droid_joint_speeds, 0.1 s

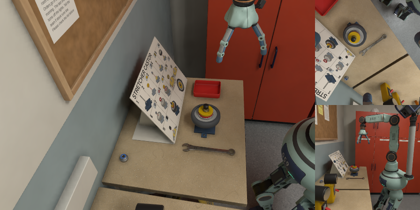R joints 40 -9 100 4 85 -130, 274 -210 409, 0 0 -100, 0 100 0, 142, tips 0 -82 147, 71 41 147, -71 41 147. Torso joints 308. Base. Camera 577 453 886, -2 -70 -71, -98 14 -11

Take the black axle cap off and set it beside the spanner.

[-0.02, -0.02, 0.01, -0.01, 0.00, 0.02, 0.00, 0.000, 0.000, 0.000, 0.000, 0.000, 0.000, 0.000, 0.000, 0.000, 0.000, 0.073, 0.156, 0.00]
